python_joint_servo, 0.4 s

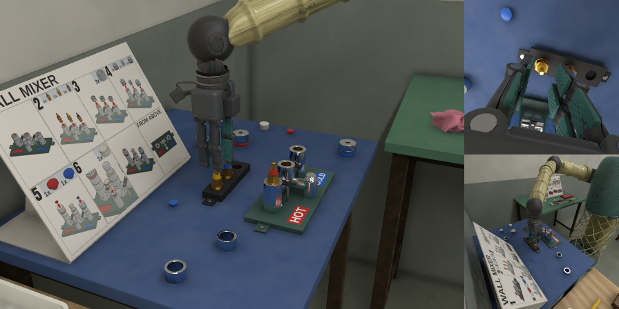R joints 103 -2 58 60 119 71 44, 880 171 942, -1 -1 -100, 16 -99 1, 31. Torso joints 675. Camera 335 876 1390, 52 -73 -45, -82 -58 -1
arm.servo_j([1.799, -0.037, 1.007, 1.042, 2.085, 1.232, 0.762])
arm.gripper.move(0.031)
torso.move(0.675)

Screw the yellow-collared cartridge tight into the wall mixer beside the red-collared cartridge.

arm.servo_j([1.765, -0.042, 0.993, 1.037, 2.066, 1.201, 0.767])
